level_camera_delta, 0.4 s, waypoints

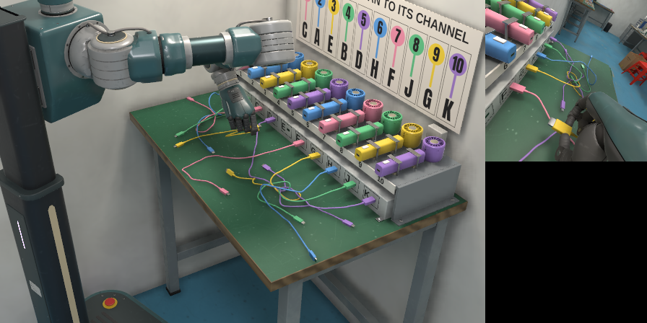R 21 824 1399, 19 98 9, 35 1 -94, 2, tips 18 35 106, 19 59 107, 7 45 63, -10 43 55, -22 42 51. Base. Camera 892, 0 55 83, 100 0 0

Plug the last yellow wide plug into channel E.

R536513525500481499498t503521488i503482489m500500501r500500500l501499500 B500500500
